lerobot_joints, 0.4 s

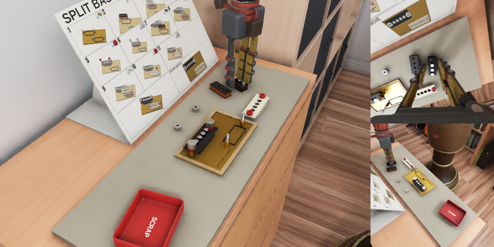R joints 3 31 34 81 1 34 -151, 634 -25 823, -1 1 -100, -53 -85 0, 35. Torso joints 245. Camera 481 785 1335, 26 -73 -63, -94 -34 0
{"j1.pos": 2.7, "j2.pos": 31.1, "j3.pos": 33.9, "j4.pos": 81.0, "j5.pos": 0.6, "j6.pos": 34.2, "j7.pos": -151.4, "grip.pos": 27, "t1.pos": 244.8}

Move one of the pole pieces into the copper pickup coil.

{"j1.pos": 2.4, "j2.pos": 28.4, "j3.pos": 33.4, "j4.pos": 82.7, "j5.pos": 0.7, "j6.pos": 35.8, "j7.pos": -142.1, "grip.pos": 15, "t1.pos": 244.8}
